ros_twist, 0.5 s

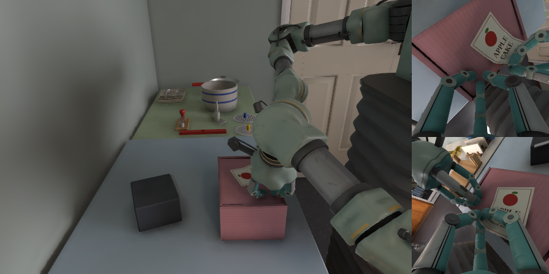R 415 -26 141, 34 78 -53, 10 -59 -80, 0, tips 0 -6 145, 10 5 144, -6 4 145. L 438 40 117, -4 -50 -87, -7 -86 50, 13, tips 0 14 146, 12 -11 147, -12 -7 146. Base. Camera 553 559 509, 4 -90 -44, -100 -2 -5

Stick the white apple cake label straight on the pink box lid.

right_twist: {linear: {x: 0.046, y: 0.032, z: 0.077}, angular: {x: 0.04, y: -0.20, z: -0.33}}
right_gripper: {position: 0.000}
right_thumb: {thumb_x: 0.000, thumb_y: 0.000, thumb_z: 0.000}
right_index: {index_x: 0.000, index_y: 0.002, index_z: 0.000}
right_middle: {middle_x: -0.002, middle_y: -0.002, middle_z: 0.001}
left_twist: {linear: {x: 0.117, y: 0.036, z: 0.081}, angular: {x: 0.15, y: -0.04, z: -0.64}}
left_gripper: {position: 0.012}
left_thumb: {thumb_x: 0.000, thumb_y: 0.000, thumb_z: 0.000}
left_index: {index_x: -0.003, index_y: 0.022, index_z: -0.005}
left_middle: {middle_x: 0.000, middle_y: 0.000, middle_z: 0.000}
cmd_vel: {linear: {x: 0.000, y: 0.000}, angular: {z: 0.000}}
